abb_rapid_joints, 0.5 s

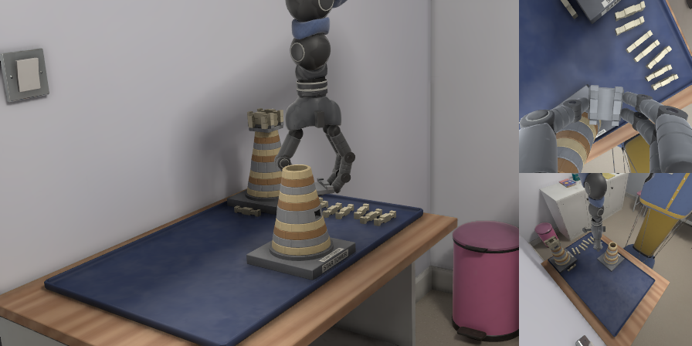R joints 107 35 -122 116 -64 2 -60, 668 -168 123, 1 0 -100, -66 -75 0, 53, tips 0 -39 176, 15 37 178, -15 37 178. Torso joints 703. Base. Camera -23 945 515, 58 -77 -27, -81 -58 -7
MoveAbsJ [107.0,34.6,-122.3,116.4,-64.2,2.2,-60.4], vmax, fine, tool0;
g_MoveTo 53.4;
Set_thumb [0.0,-38.6,176.4];
Set_index [15.2,37.5,178.1];
Set_middle [-15.2,37.2,178.1];
Set_torso [702.7];
Set_base [0.0,0.0,0.0];

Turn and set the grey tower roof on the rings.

MoveAbsJ [112.8,32.5,-119.2,118.5,-67.1,9.0,-77.1], vmax, fine, tool0;
g_MoveTo 38.4;
Set_thumb [0.0,-30.7,174.9];
Set_index [15.2,30.6,177.1];
Set_middle [-15.2,30.4,177.1];
Set_torso [704.2];
Set_base [0.2,0.2,0.0];
